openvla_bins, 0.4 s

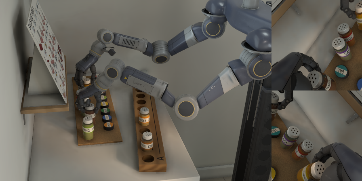R -229 -32 1776, -3 88 47, -81 25 -52, 34, tips 15 21 124, 24 70 125, 6 70 125, -10 40 62, -21 39 56. L -188 79 1572, -3 88 47, 96 15 -23, 35, tips 15 -22 124, 24 -71 125, 6 -71 125, -10 -40 62, -21 -40 56. Base. Camera 1772, 3 -88 -47

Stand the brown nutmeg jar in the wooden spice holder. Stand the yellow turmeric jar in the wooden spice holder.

194 106 141 128 135 132 53 128 129 127 128 128 128 128 128 128 128 128 126 128 128 126 185 99 153 128 135 132 53 128 128 128 128 129 128 128 128 128 128 128 126 128 128 126 128 128 128
